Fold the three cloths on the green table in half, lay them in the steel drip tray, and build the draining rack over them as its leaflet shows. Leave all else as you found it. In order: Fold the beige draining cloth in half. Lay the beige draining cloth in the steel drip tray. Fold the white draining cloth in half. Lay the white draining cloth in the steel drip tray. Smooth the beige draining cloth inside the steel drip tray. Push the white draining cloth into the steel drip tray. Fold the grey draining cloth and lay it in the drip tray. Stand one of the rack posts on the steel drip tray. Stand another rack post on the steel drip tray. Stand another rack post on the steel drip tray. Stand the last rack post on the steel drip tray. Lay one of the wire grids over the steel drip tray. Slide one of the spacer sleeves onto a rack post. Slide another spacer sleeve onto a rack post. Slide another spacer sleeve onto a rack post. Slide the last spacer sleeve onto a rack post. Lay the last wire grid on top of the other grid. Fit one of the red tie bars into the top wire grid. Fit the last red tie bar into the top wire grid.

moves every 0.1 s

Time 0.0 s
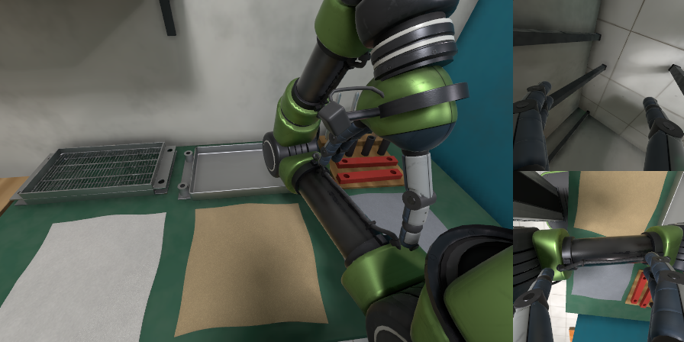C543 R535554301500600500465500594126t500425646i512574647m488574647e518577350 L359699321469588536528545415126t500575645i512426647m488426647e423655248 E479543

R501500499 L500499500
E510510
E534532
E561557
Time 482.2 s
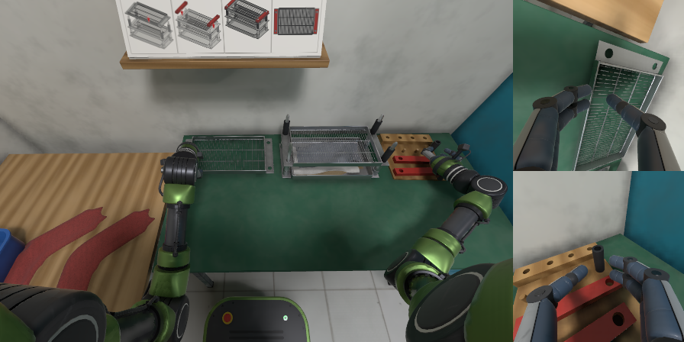C555 R664659382539537584591500458030t500476645i512524646m488523646e591643273 L445663369495593537486462591022t500520646i512482647m488481646e444656255 E500555

R511510519
R507508516
R505506513
R504504510
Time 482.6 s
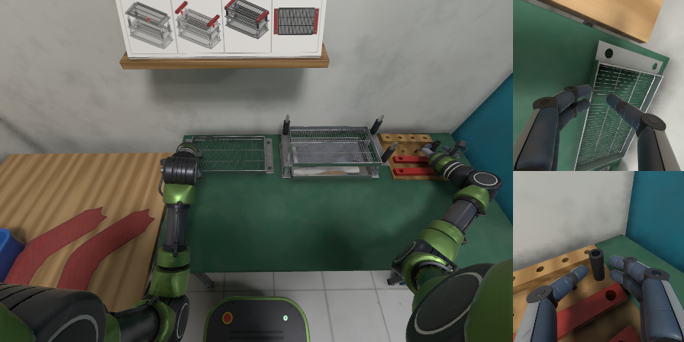C555 R667662388539537584591500457030t500476645i512524646m488523646e595639278 L445663369495593537486462591022t500520646i512482647m488481646e444656255 E500555

R504503509
R503502507
R502501506
R502500505
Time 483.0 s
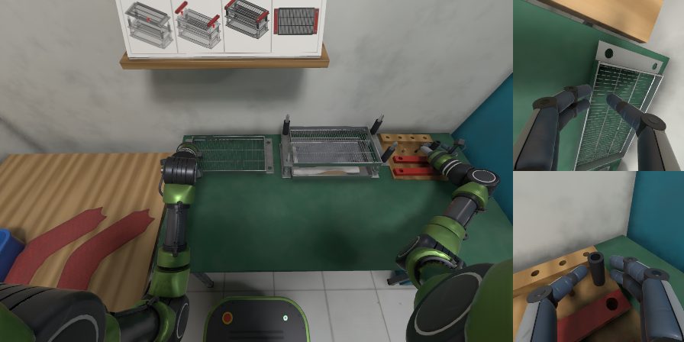C555 R669664392540537584590500457030t500476645i512524646m488523646e597637281 L445663369495593537486462591022t500520646i512482647m488481646e444656255 E500555

R501500504
R501499503
hold
hold
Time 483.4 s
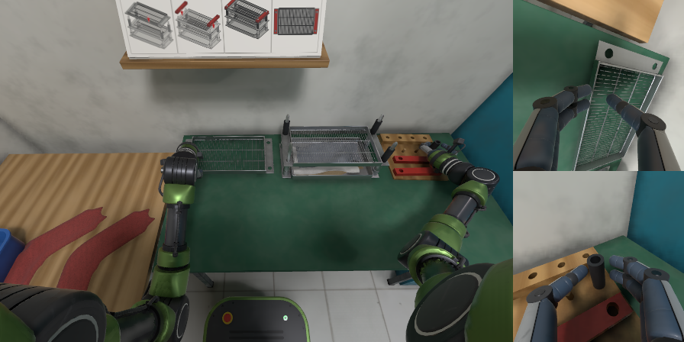C555 R669664393540537584590500457030t500476645i512524646m488523646e598635282 L445663369495593537486462591022t500520646i512482647m488481646e444656255 E500555

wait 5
R498498499
hold
hold
hold
Rt500503500i500496500m500496500
Rt500504500i500495500
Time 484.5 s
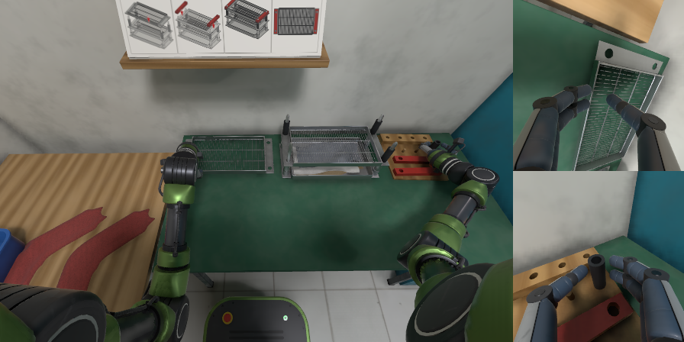C555 R669664393540537584590500457030t500476645i512523646m488523646e598635282 L445663369495593537486462591022t500520646i512482647m488481646e444656255 E500555

Rm500496500
Rt500504500i500495500m500496500
Rt500504500i500495500m500496500
Rt500504500i500495500m500496500
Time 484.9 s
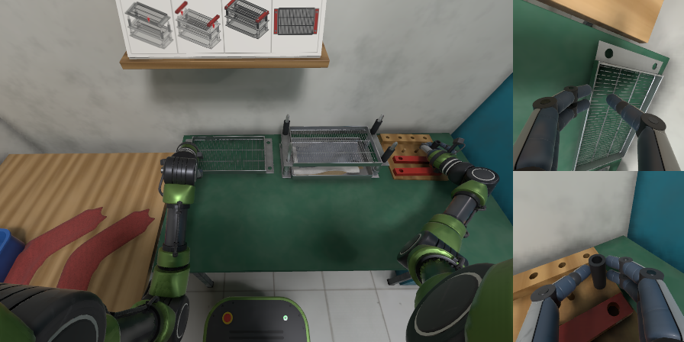C555 R669664393540537584590500457019t500481645i512517647m488518646e598635282 L445663369495593537486462591022t500520646i512482647m488481646e444656255 E500555

Rt500502500i500495500m500496500
Ri500499500m500499500
Rt500505498i500497498m500497499
Rt500508497i500495498m500495498
